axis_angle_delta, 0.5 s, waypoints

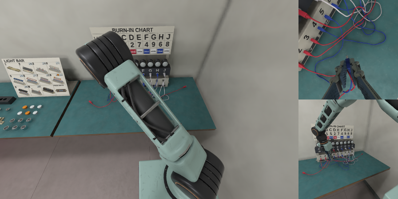R 549 306 141, 21 -22 -95, -74 -67 -1, 11. Camera -4 130 708, 64 -4 -77, -6 -100 0

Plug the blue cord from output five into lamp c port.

position: 6.1 -0.4 3.1; rotation: -0.07 -0.20 0.98 32.1; gripper: 0.6
